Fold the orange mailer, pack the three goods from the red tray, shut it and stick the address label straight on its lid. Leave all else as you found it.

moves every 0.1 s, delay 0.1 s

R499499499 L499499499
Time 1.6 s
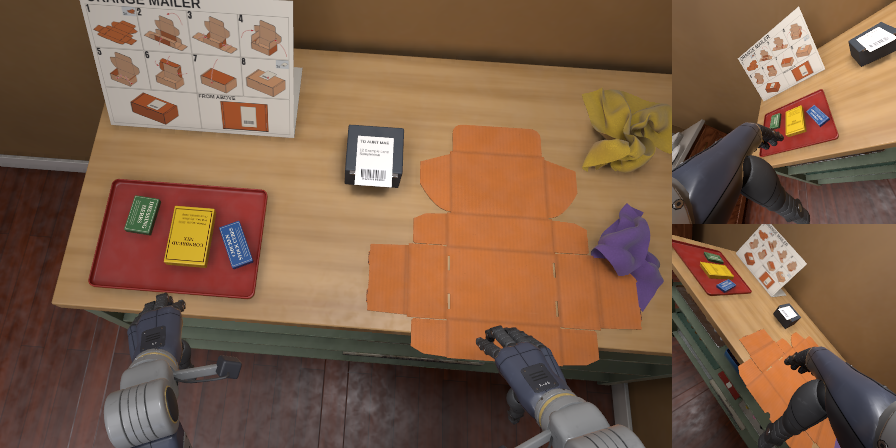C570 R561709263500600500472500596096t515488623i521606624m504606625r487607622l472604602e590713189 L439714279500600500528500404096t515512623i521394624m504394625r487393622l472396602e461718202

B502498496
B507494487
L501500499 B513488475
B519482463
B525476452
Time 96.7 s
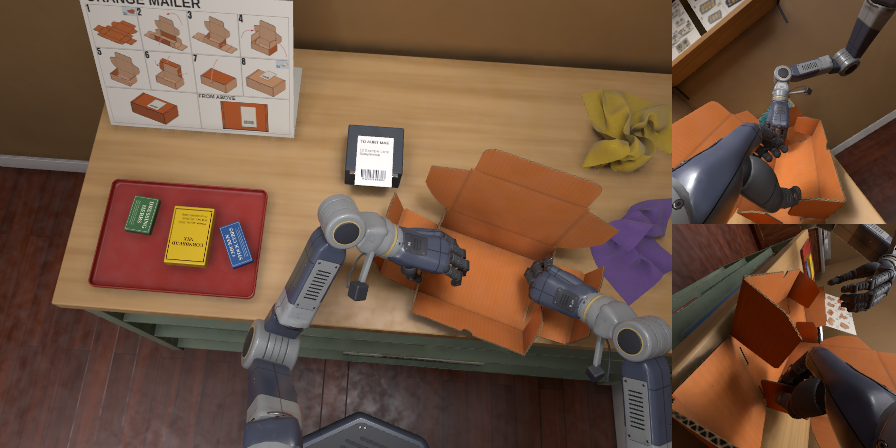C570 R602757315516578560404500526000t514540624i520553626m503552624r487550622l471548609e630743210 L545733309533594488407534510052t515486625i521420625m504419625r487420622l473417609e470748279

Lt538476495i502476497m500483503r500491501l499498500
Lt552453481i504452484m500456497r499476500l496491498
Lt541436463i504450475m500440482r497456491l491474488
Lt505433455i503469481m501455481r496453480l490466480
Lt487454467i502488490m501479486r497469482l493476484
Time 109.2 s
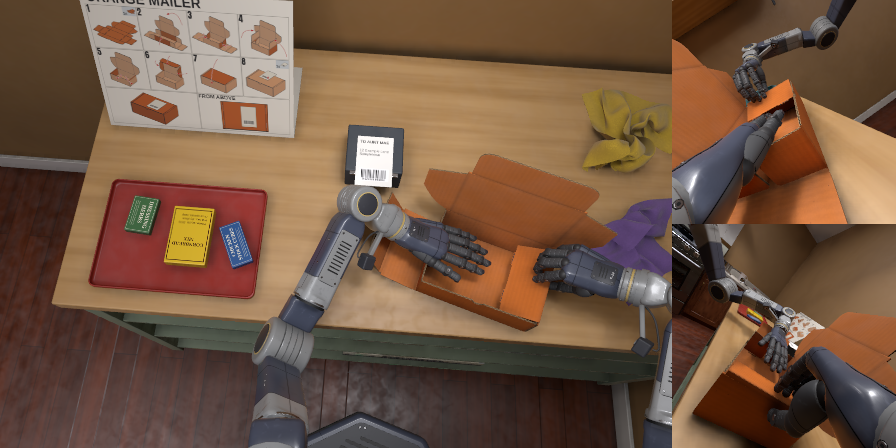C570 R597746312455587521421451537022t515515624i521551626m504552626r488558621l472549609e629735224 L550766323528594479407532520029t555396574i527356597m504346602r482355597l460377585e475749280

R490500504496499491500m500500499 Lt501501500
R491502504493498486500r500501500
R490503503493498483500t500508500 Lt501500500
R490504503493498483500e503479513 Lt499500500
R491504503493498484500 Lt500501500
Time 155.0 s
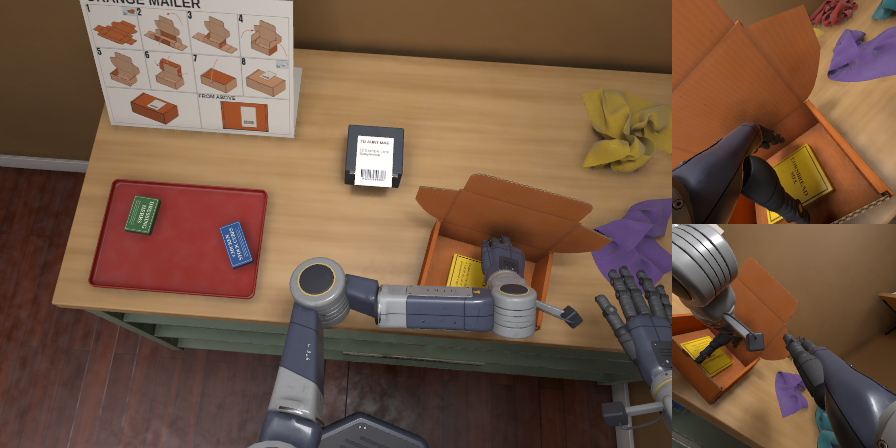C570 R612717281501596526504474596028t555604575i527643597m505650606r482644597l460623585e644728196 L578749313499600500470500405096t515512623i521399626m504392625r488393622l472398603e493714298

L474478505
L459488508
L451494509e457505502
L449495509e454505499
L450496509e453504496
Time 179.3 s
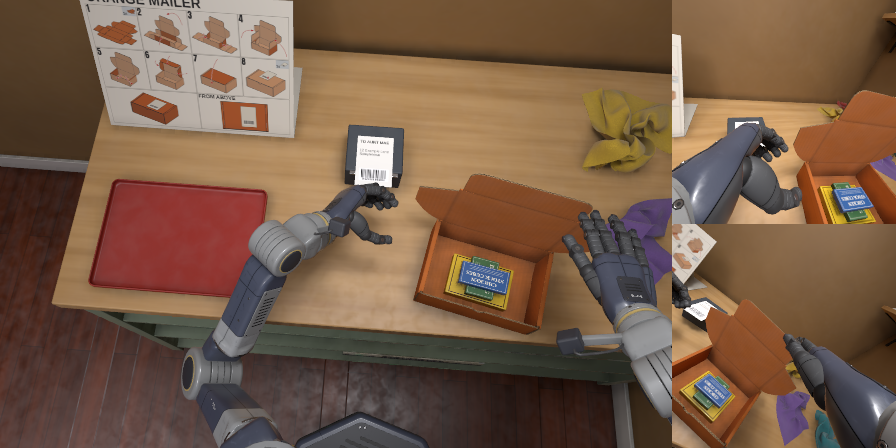C570 R591696299502598519511480597028t555604575i527643597m505650606r482644597l460623585e640699226 L523724335579560490488500401054t515488624i521419625m504419625r487419622l472416609e444748268

R465504538499504500500e472485534 L511497533499493484500
R468505535499504500500e472488530 L511497531499493485500
R480503521 L507498518499496491500
L502498504500498497500
hold
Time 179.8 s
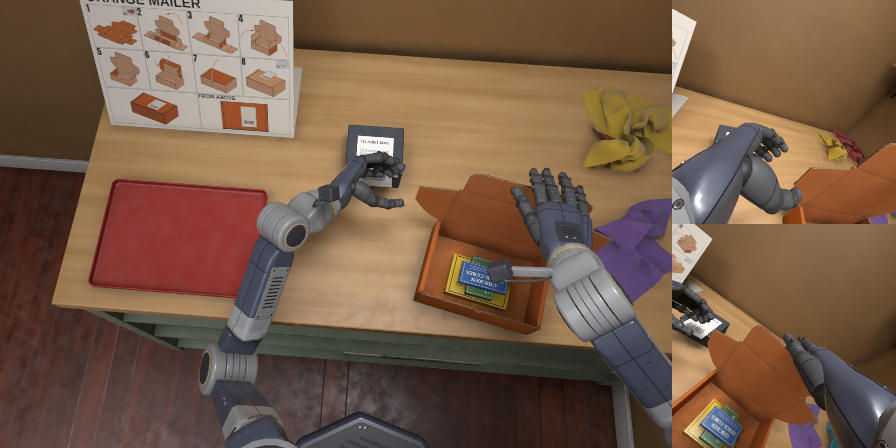C570 R576697316503599516516483597028t555604575i527643597m505650606r482644597l460623585e626691243 L528723350592539497497499400054t515488624i521419625m504419625r487419622l472416609e451751269

R502499497
hold
hold
R500500500 L501500500
R501500500 L501500499
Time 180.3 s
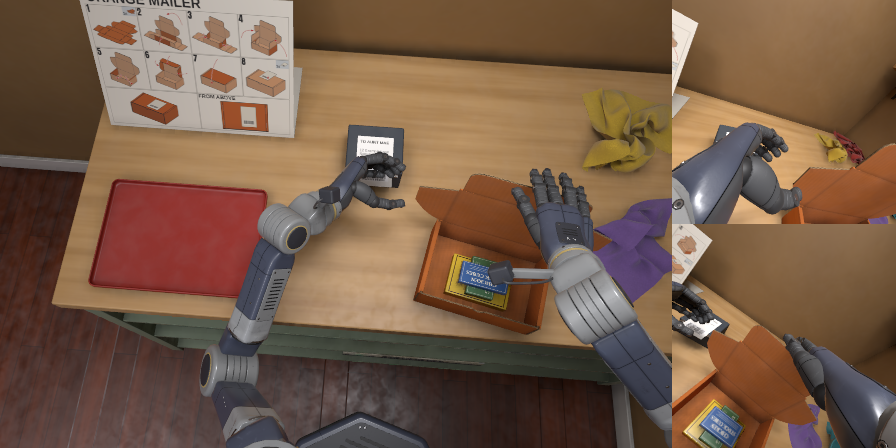C570 R576697316503598517516483597028t555604575i527643597m505650606r482644597l460623585e626691243 L528722350592539498498499400054t515488624i521419625m504419625r487419622l472416609e451751269

hold
hold
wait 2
Lt500502501i500496501m500499501r501501500
Lt499510501i501491501m500492501r501515495l501507500
Lt500518500i502482500m501484501r502534478l504528493
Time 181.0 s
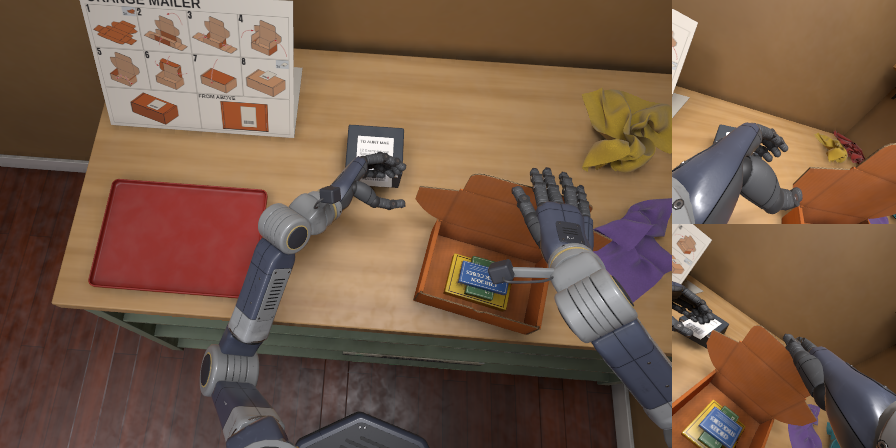C570 R576698316503598517516483597028t555604575i527643597m505650606r482644597l460623585e626691243 L528723350592539498498499400057t515489625i521416626m504418626r487420622l473417609e451751269

Lt500520498i502483499m502479499r502536458l506543473
Lt500514498m502483499r500521456l505534455
Li501493498l502514463
Lr501501490l500501480
Lr501500497l500498494
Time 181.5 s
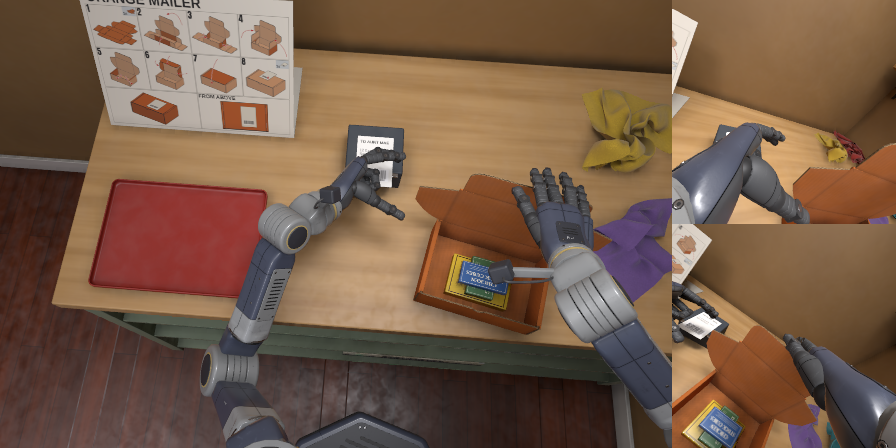C570 R576698316503598517516483597028t555604575i527643597m505650606r482644597l460623585e626691243 L528722350592539498498499400096t515512623i524396625m506394625r489459571l479462565e451751269

R500500499 Lt500497501i500507501m500504500r501500496l500499496
R500508499 Lt500489501i500516501m500512500
R499515498 Lt500489501i500515501
R499514494 Lt500488500i500512500m500511500
R498510491501500500500 Lt500489500i500512500m500512500
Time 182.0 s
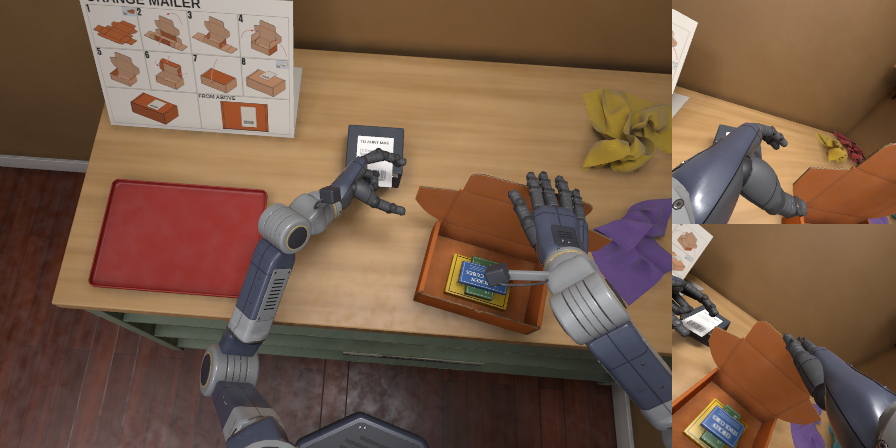C570 R576702316503598517516483597028t555604575i527643597m505650606r482644597l460623585e627694242 L528723350592539498498499400078t515501625i524410625m506405625r490459566l478461559e451751269

R496507487m500503496 Lt500488500i500512500m500512500
R495506484501500500500m500502497 Lt500488500i500512500m500512500
R495507483502500500500m500498502 Lt500489500i500505500m500512500
R496509483502500500500m500501497 Lt500490500i500504500m500505500
R495515482504500499500m500501497e507508492 Lt500497500m500506500
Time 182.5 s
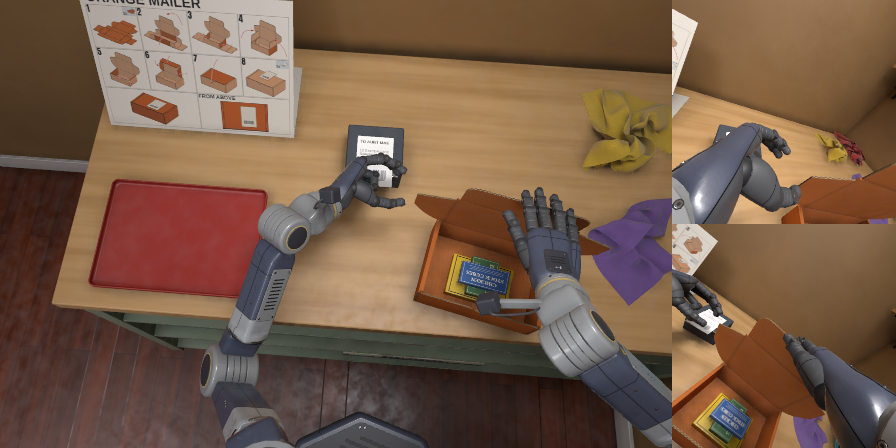C570 R574705309504597523516477596029t555604575i527644597m504653603r482644597l460623585e629698240 L528722350592539498498499400043t515483625i524426625m506424626r490459566l478461559e451751269

R495522482508500498500m500501496 Lt500497500m500503500
R496527484509500498500m500497501l500499501 Lt501496499i500503499m500504499r500500499
R497530487509500499500m500499499l500499501 Lt500498500i500501500m500501500
R498534492509500499500i500496504m500500499r500499502 Li500499500
R499538497508500500500i500496505m500503497r500499502l500497504e505526485
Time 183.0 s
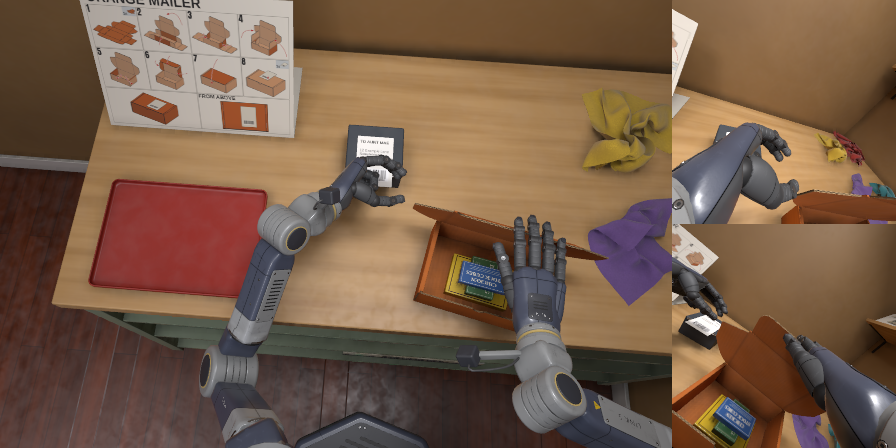C570 R571714301509589544514455588031t555604575i527647592m505653601r482646595l460626581e634706234 L528722349592539498498500400035t515478624i524429625m506428625r490459566l478461559e451751269

R501539502508500500500m500500501r501499502 Li500499500
R502534505510500500500i500497504m500500502r501499502l500496504
R501530505512500500500i499497503r500499501l499497503 Lr500500501
R501528507514500499500r500499500l499498501e501525482
R502526510514499498500r500500499l499499499
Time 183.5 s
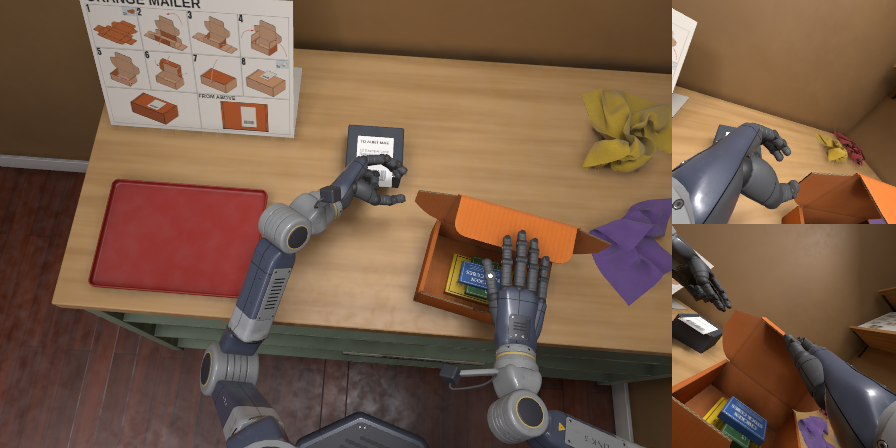C570 R571731304511576564513435575029t555604575i527642598m504654601r483644598l461621587e636721225 L528722350592539498498499400036t515479625i524427625m506428626r490459566l478461559e451751269

R504526513514499498500l499500498
R505525516514500499500i500500501l499501497
R504520514512500499500i500501500l499502496
R502502500503498502500r500499502l499503495
R501482486495497505500m500499500r499499502l499503494e511487494
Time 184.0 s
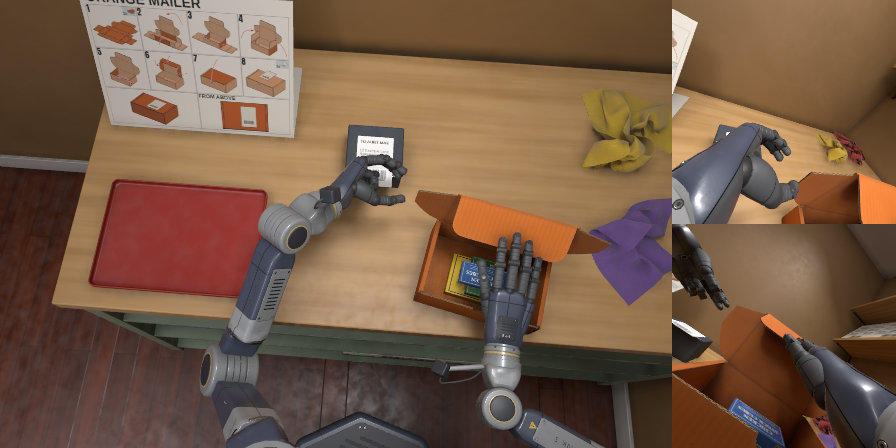C570 R573741311513558581509418557030t555604575i526643598m505655600r483646596l460622587e634733218 L528723350592539498498499400036t515479625i524427625m506428626r490459566l478461559e451751269

R501472479491497506500i500501499m500499501l499504493e514480496
R501472478490497507500i500498502l499504492e513480495
R504475479491497508500i500500499r499499501l500502497e513481490
R508478481492496509500r499500500l500501499
R516484482491496511500
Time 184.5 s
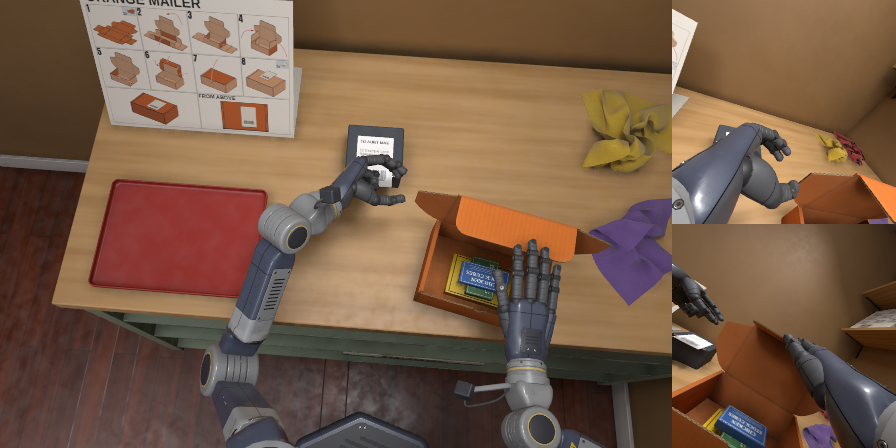C570 R574728300500570571515430570029t555604575i527642598m505654602r482645597l460624584e640724214 L528722350592539498498499400036t515479625i524427625m506428626r490459566l478461559e451751269

R524489484491497513500r500499500l500501499
R528491485492498515500r500499500e516482452
R528492485492498515500r500498502
R528493485492497515500
R528493485492497516500m499499501r500500501
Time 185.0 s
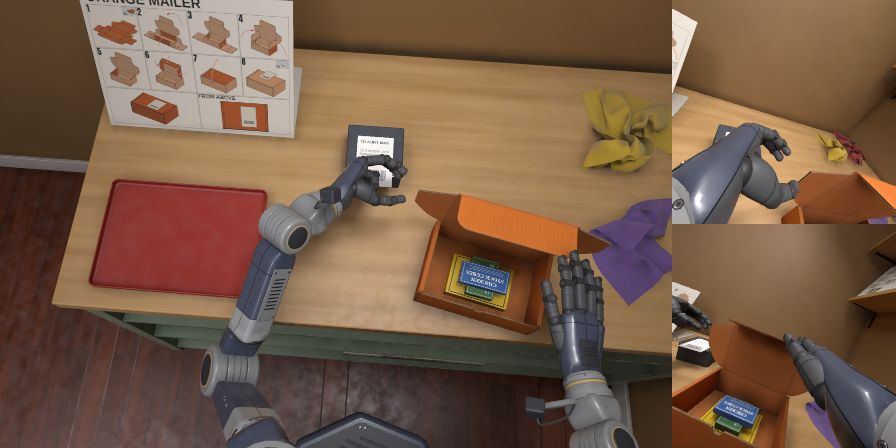C570 R587722292477578558527447581029t555604575i527643597m505654601r482644597l460625583e649713191 L528722350592539498498499400036t515479625i524427625m506428626r490459566l478461559e451751269

R528493485491497516500e501459452
R527493485491497515500e496450458 Le500499501
R526493486492498514500e493458466 Le499499501
R524493488493499513500e493485474
R516495491496499510500r500500499e495506487
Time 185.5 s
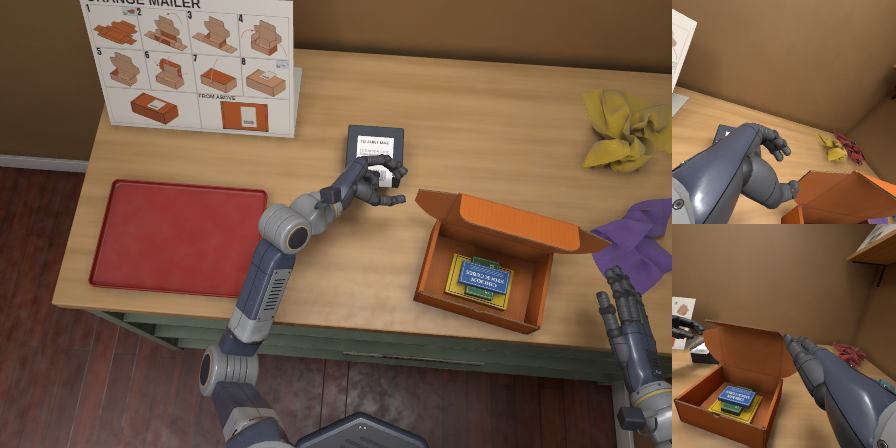C570 R602718284453576545535469589029t555604575i527643597m504653602r482645598l460625583e648692166 L528722350592539498498499400036t515479625i524427625m506428626r490459566l478461559e451751269

R506498495e498508496
R500499499499499501500e501503501
Re501499503
R498500499
hold
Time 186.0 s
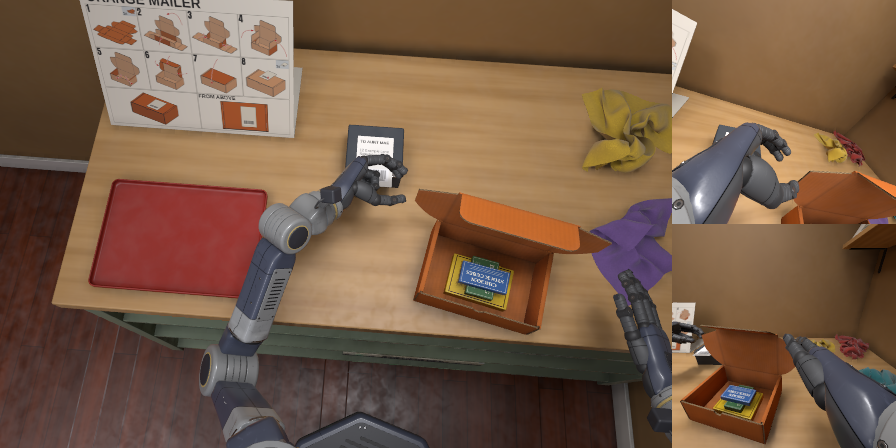C570 R604717282448574542535474590029t555604575i527643597m504653602r482645597l460625583e647694163 L528722350592539498498499400036t515479625i524427625m506428626r490459566l478461559e450751269

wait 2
R499499498 L499499499
R498499498
hold
L499499499
hold
Rt501500500i500500501
Rt512490506i500495507m500497503r500498503
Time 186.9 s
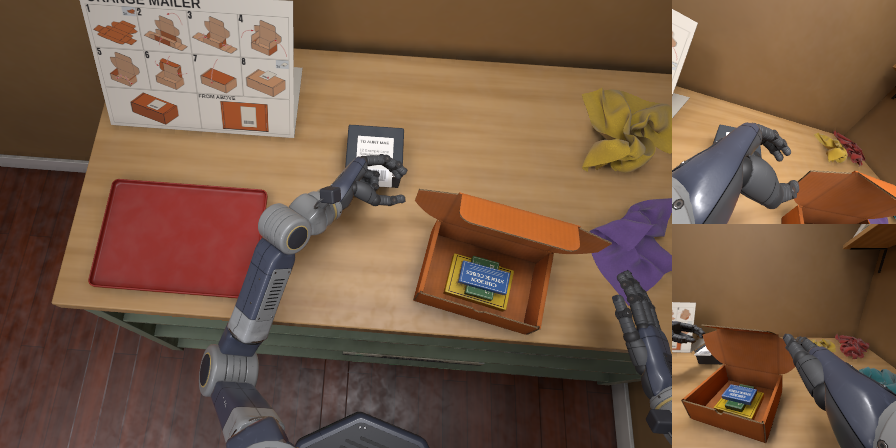C570 R604717282448574542535474590029t555604575i527643597m504653602r482645597l460625583e647694162 L528722350592539498498499400036t515479625i524427625m506428626r490459566l478461559e450751269

Rt523465522i499487514m501486512r501474519l501490510
Rt511435539i498472522m502470519r505423517l507453522
Rt475415544i498472519m502467517r507403479l516422501
Rt445420528m501470510r506431449l516432468
Rt452448510i499490505m500482504r502475455l505464458
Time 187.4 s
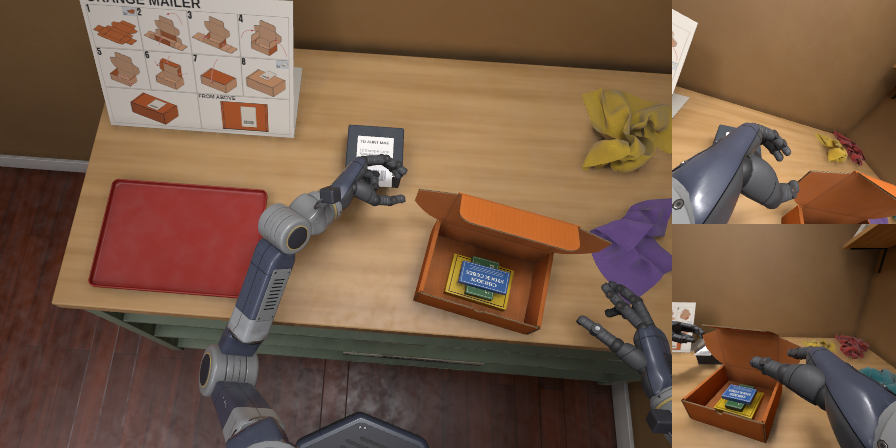C570 R604717282448574542535474590064t569541614i525616620m506624621r487565612l473575603e647694162 L528722350592539498498499400036t515479625i524427625m506428626r490459566l478461559e450751269

Rt470474498r501497481l506492476
Rt487490497r500500495l504500494
R502500501500500501500t493505500i500492501m500494500l502500496
R512502507500501505500t497514501i500484501m500488500r500500499
R521503512500502510500i500486501m500488500
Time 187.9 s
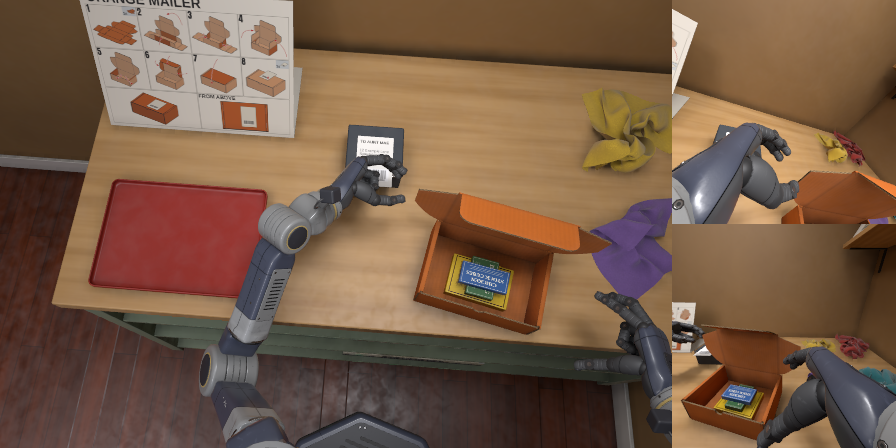C570 R604717282447574542535475590096t516490623i524603625m506605625r490540567l479539562e647694163 L528722350592539498498499400036t515479625i524427625m506428626r490459566l478461559e450751269

R524503514500502512500i500488500m500488500
R524503515499502511500i500488500m500488500
R524504515499503510500t500502498i500489500m500488500e502517512
R524503515500503511500t500508499i500488500m500488500e501517514
R524503515500502511500t500511500i500495500m500488500e500519515
